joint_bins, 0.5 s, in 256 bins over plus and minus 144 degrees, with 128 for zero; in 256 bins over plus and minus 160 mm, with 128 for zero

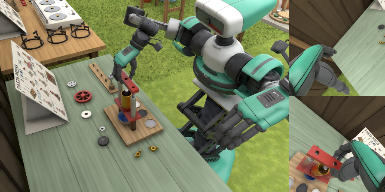R joints 120 43 -79 115 74 -94 69, 513 -92 1033, 0 -2 -100, 100 -1 1, 25, tips 15 26 124, 23 65 125, 6 65 125, -10 42 56, -22 42 51. L joints 104 66 -29 90 86 -115 4, 460 398 1185, 0 0 -100, -95 30 0, 96, tips 15 12 123, 21 -106 124, 4 -106 125, -13 -107 122, -28 -104 102. Torso joints 158. Base. Camera 836 561 1592, -40 -63 -67, -86 51 3

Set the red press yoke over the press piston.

127 128 128 129 127 128 128 26 128 128 128 128 128 128 128 128 128 128 128 128 128 128 128 128 128 128 128 128 128 128 255 128 128 128 128 128 128 128 128 128 128 128 128 128 128 128 128 128 128 128
